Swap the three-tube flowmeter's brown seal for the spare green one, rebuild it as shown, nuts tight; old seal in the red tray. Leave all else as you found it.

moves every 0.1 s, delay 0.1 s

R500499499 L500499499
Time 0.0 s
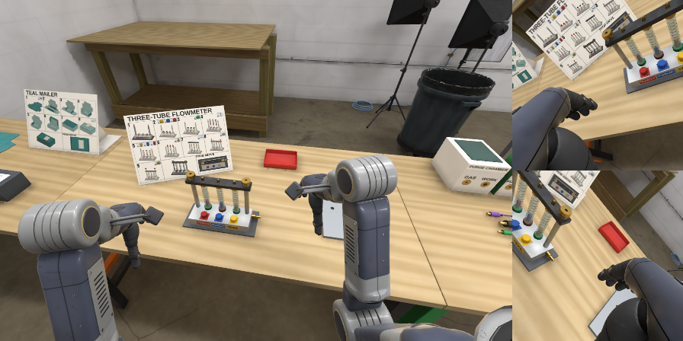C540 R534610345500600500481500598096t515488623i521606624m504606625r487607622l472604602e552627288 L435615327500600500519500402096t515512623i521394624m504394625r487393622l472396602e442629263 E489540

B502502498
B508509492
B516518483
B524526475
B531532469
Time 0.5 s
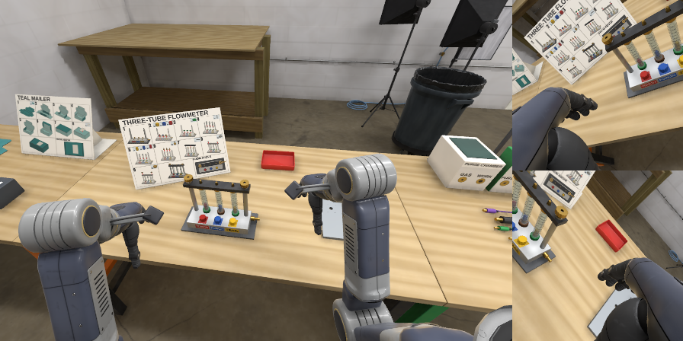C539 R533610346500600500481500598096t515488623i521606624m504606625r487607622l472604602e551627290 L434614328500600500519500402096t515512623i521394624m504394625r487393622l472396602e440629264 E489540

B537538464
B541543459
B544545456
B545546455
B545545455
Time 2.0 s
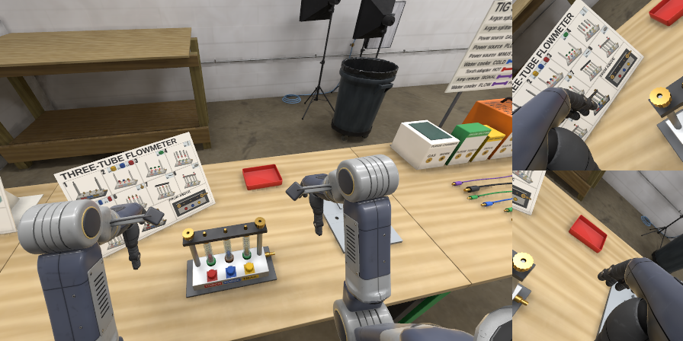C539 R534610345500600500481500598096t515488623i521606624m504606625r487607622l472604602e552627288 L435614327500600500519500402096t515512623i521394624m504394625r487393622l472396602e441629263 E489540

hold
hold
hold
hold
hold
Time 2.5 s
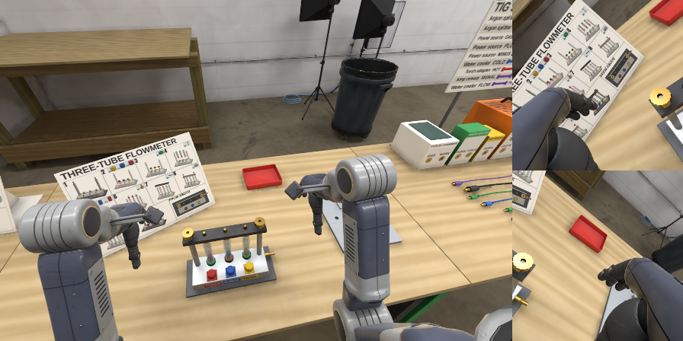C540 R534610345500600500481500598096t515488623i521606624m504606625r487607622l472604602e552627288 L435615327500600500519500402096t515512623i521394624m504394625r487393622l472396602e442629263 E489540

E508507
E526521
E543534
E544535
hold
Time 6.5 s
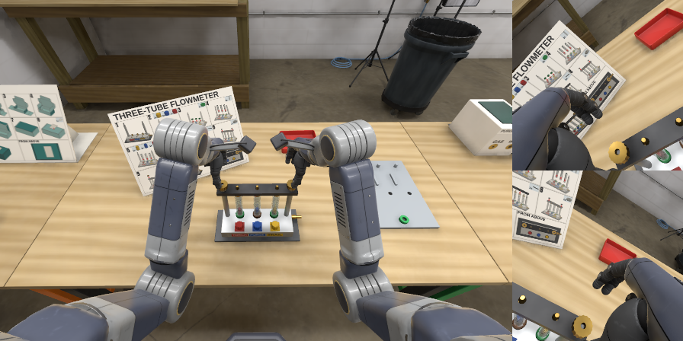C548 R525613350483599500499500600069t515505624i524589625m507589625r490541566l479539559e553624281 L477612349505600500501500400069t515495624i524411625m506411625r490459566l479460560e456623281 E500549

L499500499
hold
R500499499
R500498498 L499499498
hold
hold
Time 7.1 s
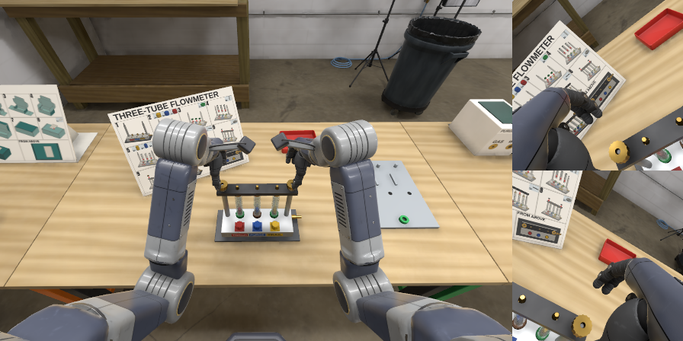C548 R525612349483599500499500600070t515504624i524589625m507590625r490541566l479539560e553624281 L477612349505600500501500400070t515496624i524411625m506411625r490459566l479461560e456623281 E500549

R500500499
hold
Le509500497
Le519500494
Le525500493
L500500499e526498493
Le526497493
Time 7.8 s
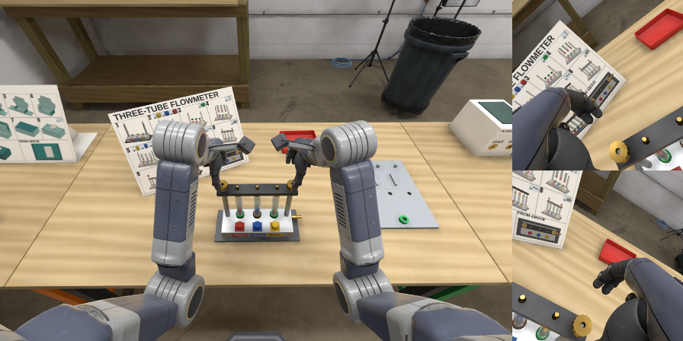C548 R525613349483599500499500600070t515504624i524589625m507590625r490541566l479539560e553624281 L477612349505600500501500400070t515496624i524411625m506411625r490459566l479461560e466623278 E500549

Le527495493
Le528494493
Le528492493
Le529490492
Le529487492
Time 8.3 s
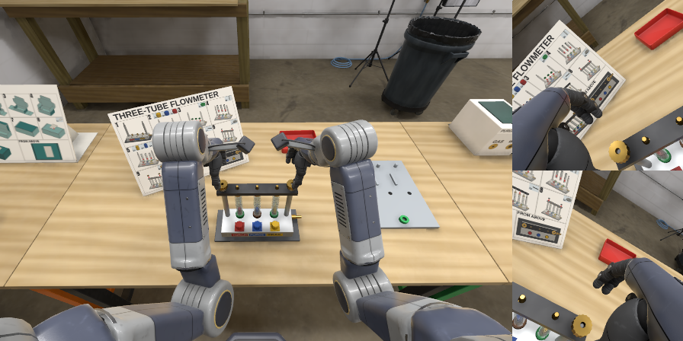C548 R525612349483599500499500600070t515504624i524589625m507590625r490541566l479539560e553624281 L477612349505600500501500400070t515496624i524411625m506411625r490459566l479461560e481619274 E500549

Le530485492
Le530483492
Le531480493
Le531476493
Le530473493
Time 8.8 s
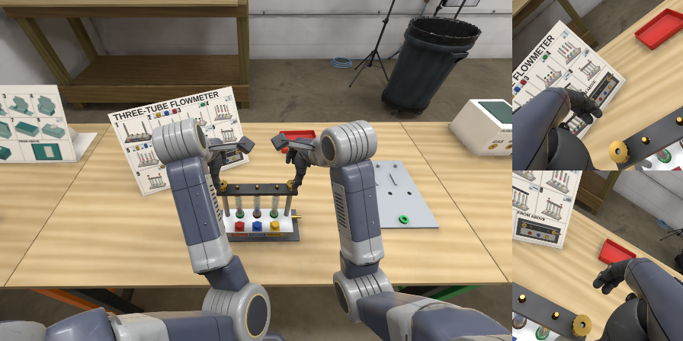C548 R525612349483599500499500600070t515504624i524589625m507590625r490541566l479539560e553624281 L477612349505600500501500400070t515496624i524411625m506411625r490459566l479461560e498609269 E500549

Le529470493
L499499499e528467493
Le522470495
hold
hold
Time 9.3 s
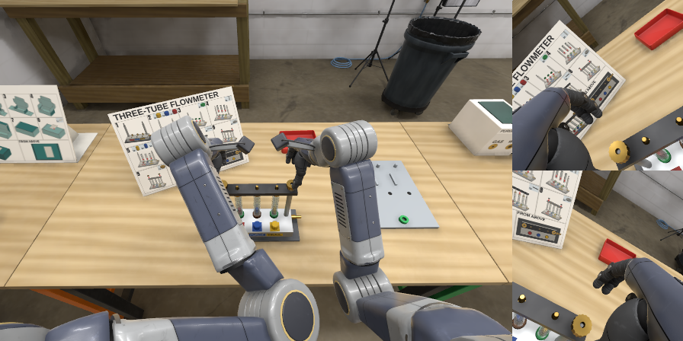C548 R525613349483599500499500600070t515504624i524589625m507590625r490541566l479539560e553624281 L477613349505600500501500400070t515496624i524411625m506411625r490459566l479461560e510595266 E500549

hold
hold
Re513498504
Re525496506
Re528494506
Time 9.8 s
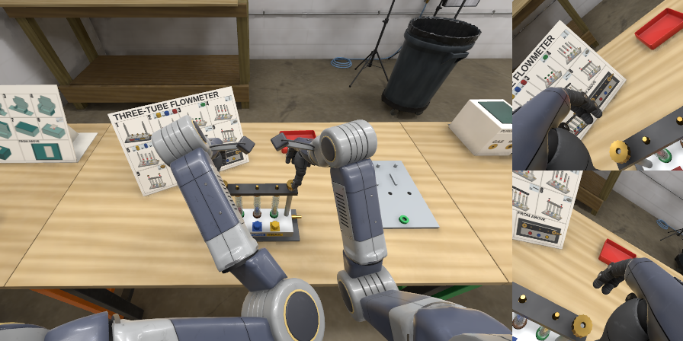C548 R525612350483599500499500600070t515504624i524589625m507590625r490541566l479539560e559623282 L477612349505600500501500400070t515496624i524411625m506411625r490459566l479461560e510595266 E500549

R500499499e528492506
Re529490507
R499499499e529489507
Re529487507
Re530484507
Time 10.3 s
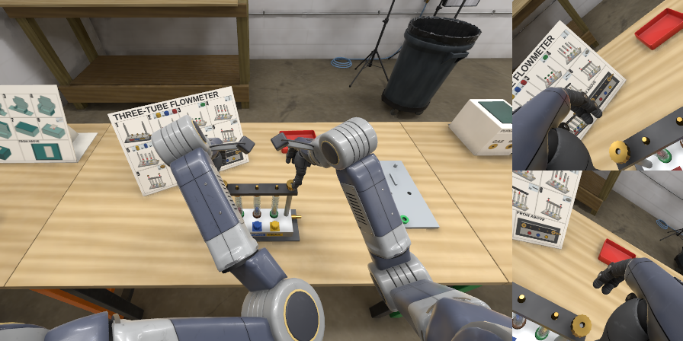C548 R525612350483599500499500600070t515504624i524589625m507590625r490541566l479539560e574617286 L477612349505600500501500400070t515496624i524411625m506411625r490459566l479461560e510595266 E500549

Re531481507
Re531478507
Re531475507
Re531472507
Re529469507
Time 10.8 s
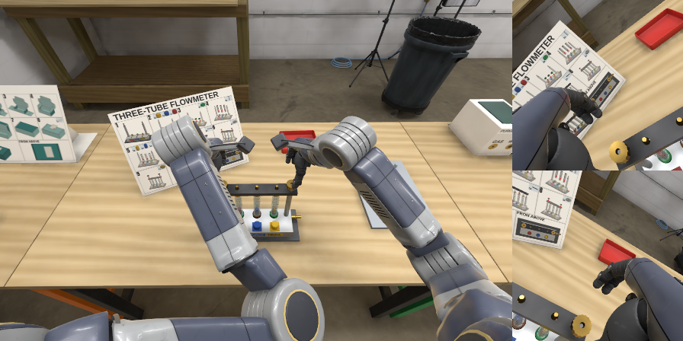C548 R525613350483599500499500600070t515504624i524589625m507590625r490541566l479539560e591605290 L477613349505600500501500400070t515496624i524411625m506411625r490459566l479461560e510595266 E500549

Re527466507
Re520473505
hold
hold
hold
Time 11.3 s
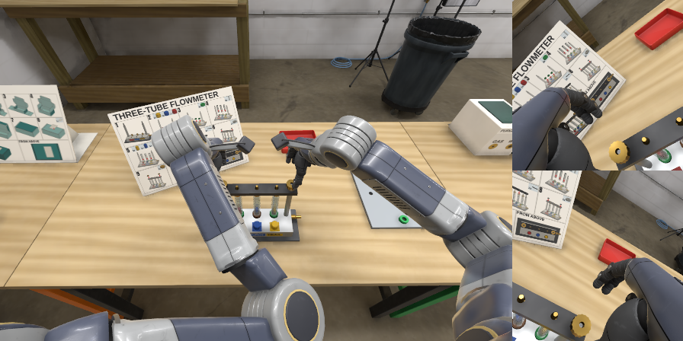C548 R525612350483599500499500600070t515504624i524589625m507590625r490541566l479539560e599594292 L477612349505600500501500400070t515496624i524411625m506411625r490459566l479461560e510595266 E500549

R499509497t500507500i500493500m500493500 L499509497500500496500t500493500i500507500m500507500
R499518496500499500500t500512500i500488500m500488500 L499518496500500493500t500487500i500512500m500512500
R499521497t500512500i500488500m500488500e502511489 L499521497500500492500t500488500i500512500m500512500e498506497
R497520499t500511500i500490500m500489500e501509492 L497520498500500493500t500489500i500510500m500511500e498504500
R488514504t501512498i500494499m500494498r500500499l500500499e493505503 L487514504501500495500t501487498i500507499m500506498r500500499l500500499
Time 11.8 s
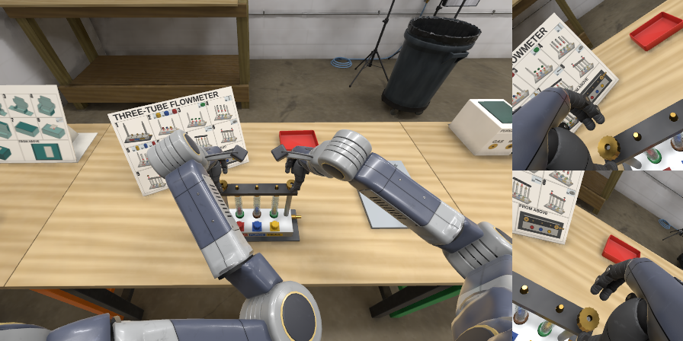C548 R525621349483598500498500600043t515517624i524576625m507576625r490541566l479539560e599599288 L477621348515599500501500400043t515482624i524424625m506424625r490459566l479461560e509598265 E500549

R482506510500500500500t500499500i500497500m500498500r500499500l500499500e487500513 L481506510t500501500i500503500m500503500r499500500l501500500
R494501510t500506499i500496499m500496499e496498506 L494502510500500499500t500495499i500504499m500504499
R514500508t502526492i499486497m499487496r500500498l501500498e508499493 L515500508t502475493i499513498m500513497r500500498l500500498
R528499505t504545481i498476493m499477491r500500497e515500485 L528498505t505455481i498523493m500522491r500500497l500500497
R534499503t500544481i498481494m499482493r500500497l501501497 L534498502t506500501i500496501m500495502r500500501l500500501
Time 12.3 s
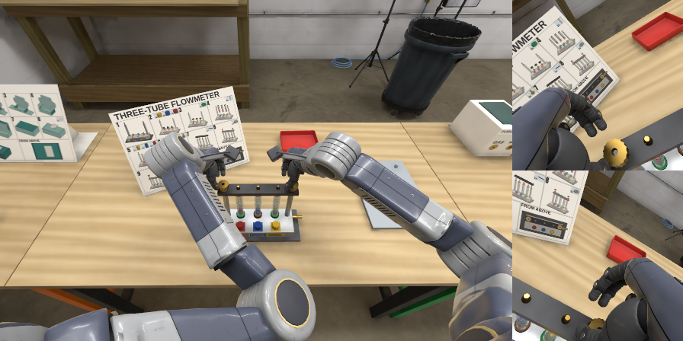C548 R526623353482598499498500600006t527538620i523559622m506560620r490540564l479539558e601599288 L478623353517599500501500400007t505463619i523441622m506440621r490460564l479461558e510597268 E500549

R532499489t488481505i501514504m501513505r500500502l500500502 L531498486t512517505i501487503r500500502l500500502
R515500469t492470510r500500502l500500502 L515499469t503527508
R490499470 L490499471m500496501
R469497483i500504500m500505501r500500501l500500501e489500514 L469499483t499503500e497503506
R459499493t500498500e482496525 L459501493t499500500e494500520
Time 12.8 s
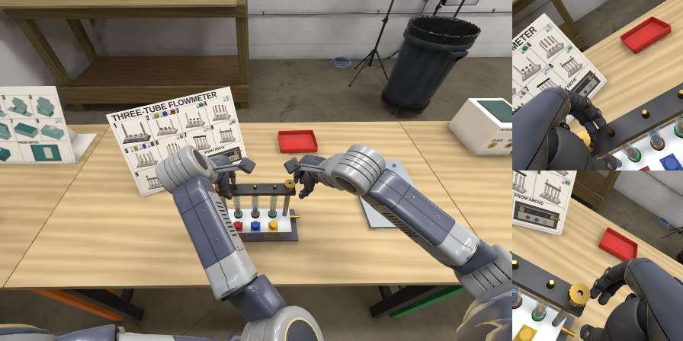C548 R528623345483599501500499600038t515522625i521577626m507572625r490540565l479539559e600602283 L480622344518598501500501400040t516479624i524428625m508421627r490460566l478461560e508600259 E500549

R456500496e479497525 L456502498m498507498e492501524
R471500509i501490499e485496519 L472502511m498512497e493498526
R494498524i501497500m501492499e495493511 L494499525i498509499m500503499e496493524
R515498523m500498500e506494500 L515497524i500502500e501492511
R527500514i500501500 L527499514m500498501
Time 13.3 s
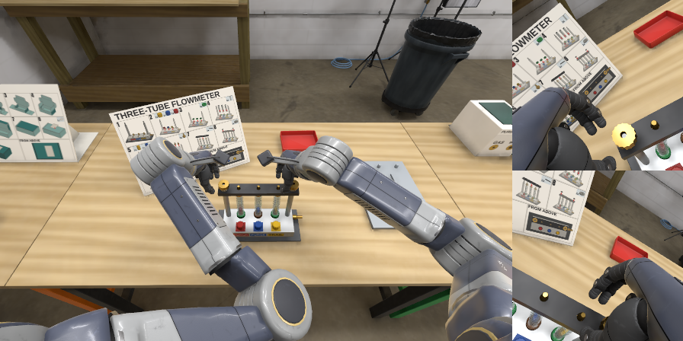C548 R522623351483599499498500600035t515522624i524571625m507572625r490540566l479539560e598599291 L474622351518598500501500400035t515479624i524428625m506429625r490460566l478461560e508598269 E500549

R530500508 L530500507
R531499504 L531499502
R527499489t489509499 L527500486t514491501
R516501473t491514498e513507477 L517501472t513485500e506506468
R492501473t498505499e501505493 L492500474t503494500e502505483
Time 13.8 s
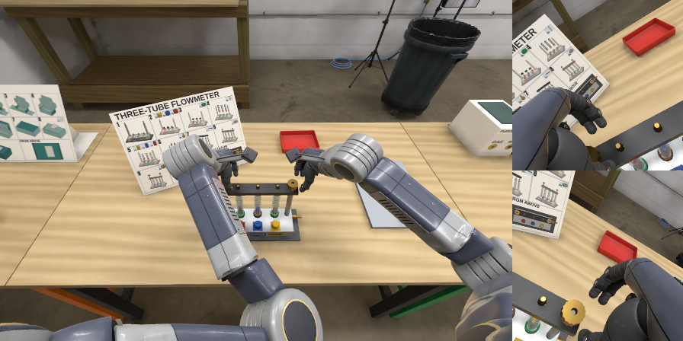C548 R532623347482598500499500600035t513522624i524572625m506572625r490540566l479539560e603601280 L485622347517598500501500400036t517479625i524428625m506427626r490460566l478461560e510599258 E500549

R471498484t501500500e488501514 L471498484t499500500e496503506
R459498491t502498501e480499524 L460500492t497502500e492503519
R457499494e479498525 L457502496m499507498e491502523
R472500508i500491499e486495519 L473501510i498505499m499510498e493497526
R495499525t501500500i500498500m501492498e495493512 L495499525i497509499m500503499e496493524
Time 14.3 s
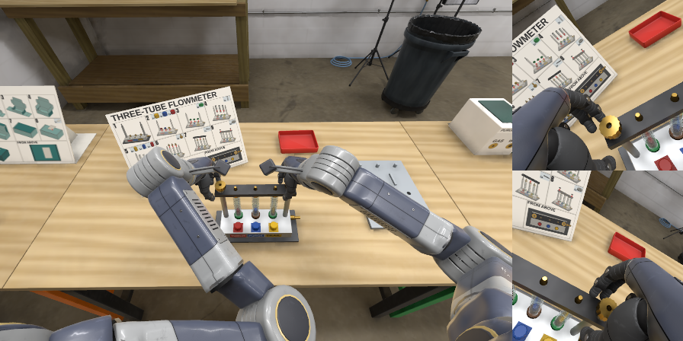C548 R518623345483599500499500600036t514521625i524572625m506574626r490540566l479539560e595600289 L470623345518598500501500400036t515479624i524426626m506428625r490460566l478461560e507600266 E500549

R515498525m500498500e505495500 L515498524i499502500m501500500
R526500514e512499490 L526499514m500499500
R530500507m500501500e515501485 L530499507i500499500
R531499503t493502499e515501483 L531499502t507497500
R527499489t489508499e515505478 L527500486t514492501
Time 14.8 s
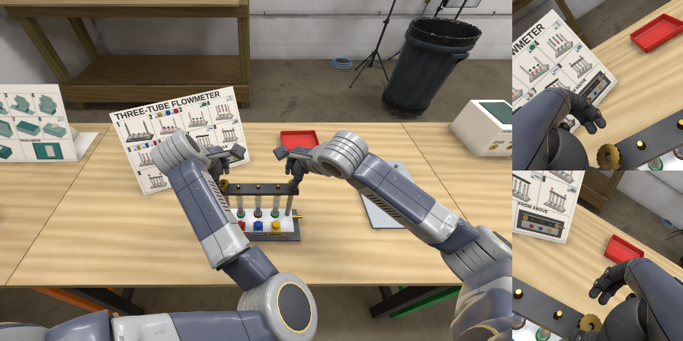C548 R530622353483599499498500600046t521511625i524572625m506572625r490540566l479539560e602599287 L482622353517598500501500400047t505490624i523428625m506428625r490460566l478461560e510597267 E500549

R516501473t490514498e512508476 L517500473t515485500
R492501474t498505499 L492500474t504494500
R471498484t501500500 L471499484t499499500
R460498491 L460500491t497502500
R457499494 L457502496
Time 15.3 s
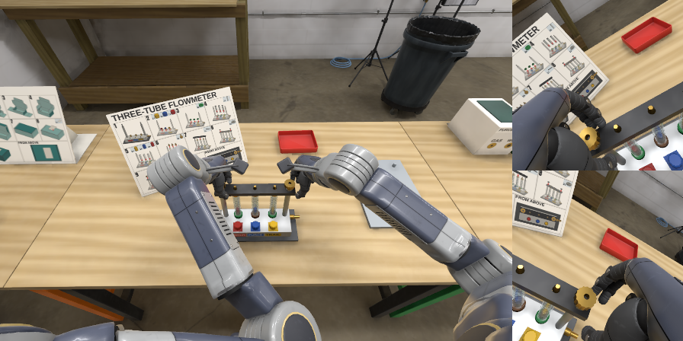C548 R524622344483598501500499600040t514522624i524579626m506576626r490540566l479539560e597602285 L476622343518598501500501400041t516478624i525423626m507420627r490460566l478461560e506601261 E500549

R473500508i500492500m501496500e486494520 L473501510m499510498e494496526
R495499525i500498500m500492499e496491512 L496499525i499509499m500503500e498490525
R515498525m500498500e506494501 L516498524i500502500m500500501
R526500514i500501500e512498490 L526499514m500499500
R530500507i500501500e515500485 L529499507i500499500
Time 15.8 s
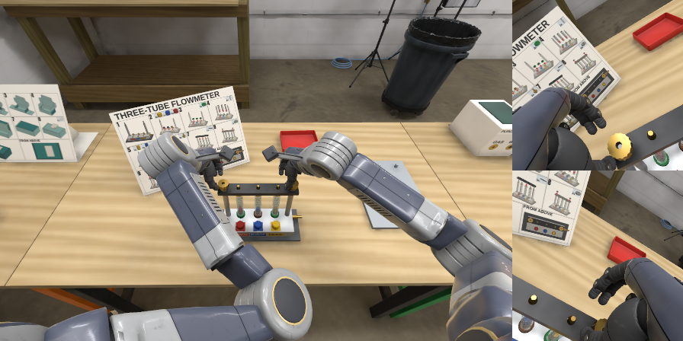C548 R523622352482598499498500600038t521519624i524572626m506572625r490540566l479539560e598599289 L475622352517599500501500400039t509482624i524428625m506428626r490460566l478461560e508598268 E500549

R531499503 L531499502
R527500488t489509500 L527500487t513491501
R516501473t490514499 L516501473t512485500
R492500474t498505500 L492500474t503494500
R471498484t501500500e489500514 L471498484t499500500e497503505
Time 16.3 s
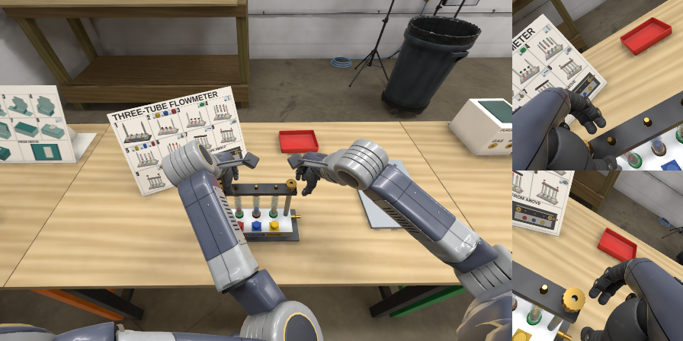C548 R530622345482598500499500600034t512523624i524572626m506572625r490540566l479539560e601603280 L482622345517599501501500400034t518477624i524428625m506428625r490460566l478461560e508601258 E500549

R460498491e483496525 L459500491e495500518
R457499494e480497525 L458501496t498502500
R472500508t501499500i500491499e485495519 L474501510m499510498
R494499524i500498500m500492499e494493512 L495499524i499509499m500503500
R510498519m500498500e503496502 L510498518i500502500m500500501
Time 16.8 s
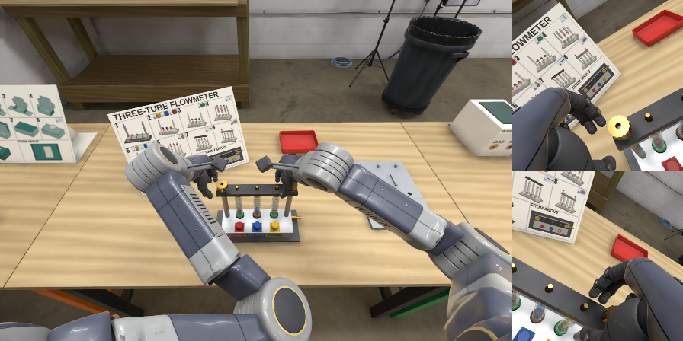C548 R519622349483599500498500600035t515522624i524571625m506572625r490540566l479539560e596600291 L471622349518598500501500400035t515479624i524428625m506429625r490460566l478461560e507599269 E500549

R516500503i500501500e508501492 L515499503m500499500
R515500493m500501500e510503488 L515499494m500499500
R512499491 L513499491
R506499494 L506500494
L500500497
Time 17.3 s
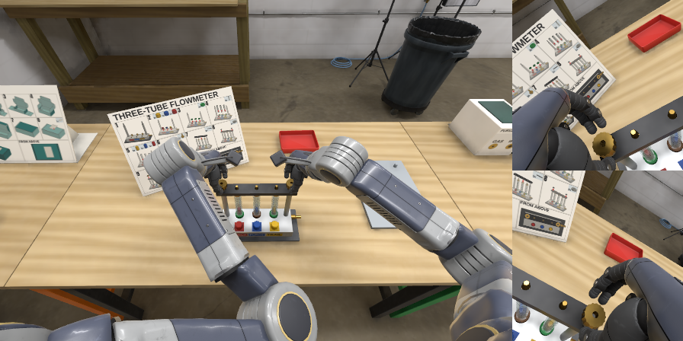C548 R525622348482598500498500600036t515521625i524572625m506572626r490540566l479539560e599601286 L477622348517598501501500400036t515479624i524428625m506428625r490460566l478461560e508599264 E500549

R499500500
L499500500
R498499500 L498500501
R488499506 L488500506
R481499512 L481500511
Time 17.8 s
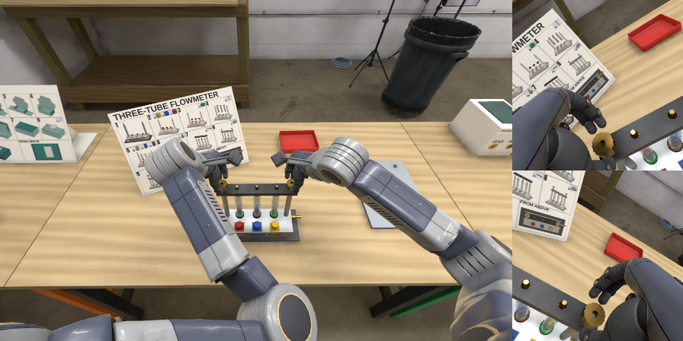C548 R523622350482598500498500600036t515521625i524572625m506572626r490540566l479539560e597601288 L475622349517598500501500400037t515480625i524428625m506428625r490460566l478461560e507599266 E500549

R494499511 L493500512
R515500508 L514500508
R528499505e515500485 L528498504t501498500
R533499502t493505499e517500483 L534498501t506495500
R531500488t489509499e516504478 L531499486t514493501
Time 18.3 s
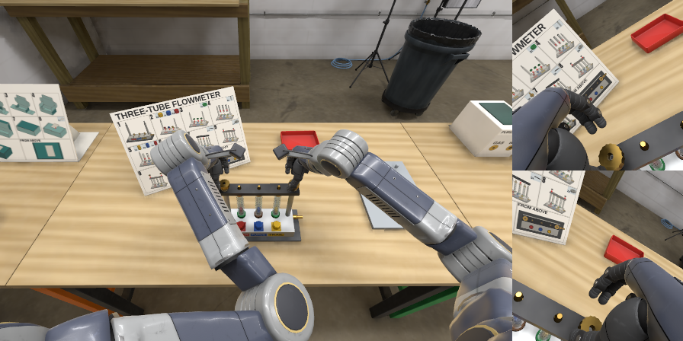C548 R530622353483599499498500600047t523510625i524572625m506572626r490540566l479539560e602600287 L481622353517599500501500400047t501489623i524428625m506428625r490460566l478461560e510598267 E500549

R519501474t488516498e512508476 L521500472t519486501
R493501474t497506499e500506493 L493501474t507492499
R471498484t501500500e488502513 L470499484t499499500
R459498491e481499524 L459500492t496502500
R458499494t502498501e479498525 L459501496
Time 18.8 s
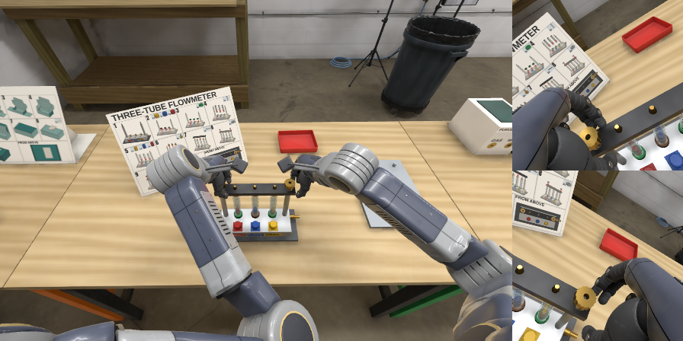C548 R524622344483599501500499600039t514523624i524578626m506576626r490540566l479539560e597602285 L476622344518598501500501400040t516477624i525423626m507421627r490460566l478461560e506601261 E500549

R474499509i500493499m501496499e486495519 L474501510m499509498
R496499525m501492498e495493511 L496499526i498508499m500502499
R515499524i500499500m500498500e505494500 L516498525i500502500
R526500514i500501500e512499490 L526499514i500499500m500499500
R530500507m500501500e514501486 L530499506i500499500
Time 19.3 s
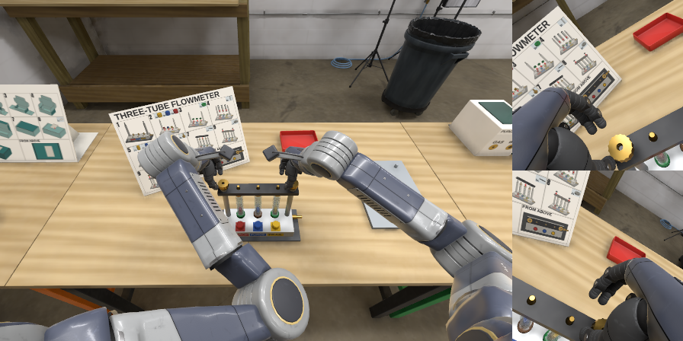C548 R524622352482598499498500600038t522518625i524572625m506572625r490540566l479539560e597600289 L475622353517599500501500400038t508481624i524428625m506428625r490460566l478461560e507599269 E500549

R532499503t493503499e515501483 L532499502t507497501
R528499488t489509499e515505478 L529500486t516494501
R517500474t489515498e511509476 L520500472t520486501
R493501474t497505499e499507493 L494500474t507492499
R471498484t501500500e488501514 L471499484t499499500
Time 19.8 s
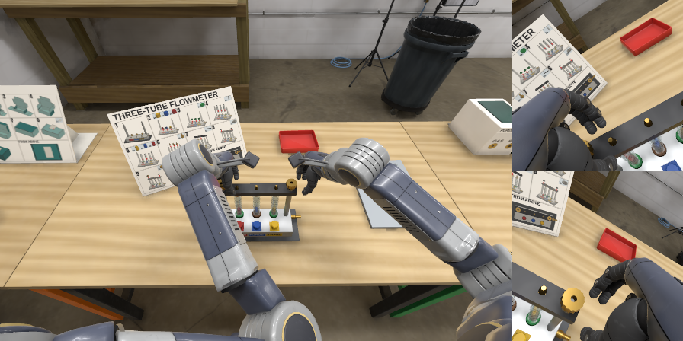C548 R530622345482598500499500600034t512523624i524572625m507572625r490540566l479539560e601603280 L482622345517599501501500400034t519477624i524428625m506428625r490460566l478461560e507601258 E500549

R459499491e481499524 L459500491t496502500
R457499495i501496500e479498525 L458501496
R473499509i501492500e486495519 L474501511m499509498
R496499525i500498500m500493499e495493512 L496499526i499508499m500502500
R516499524m500498500e505495500 L515498524i500502500
